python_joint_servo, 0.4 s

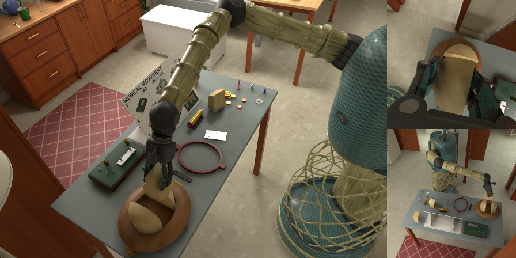R joints 115 15 60 78 -64 -52 9, 908 96 1061, 27 28 -92, 72 -69 0, 53. Torso joints 635. Camera 841 638 1838, -9 -68 -72, -98 20 -7
arm.servo_j([2.011, 0.258, 1.054, 1.370, -1.122, -0.911, 0.152])
arm.gripper.move(0.053)
torso.move(0.635)

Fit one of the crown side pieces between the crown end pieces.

arm.servo_j([1.972, 0.203, 1.061, 1.298, -1.119, -0.896, 0.117])
arm.gripper.move(0.039)
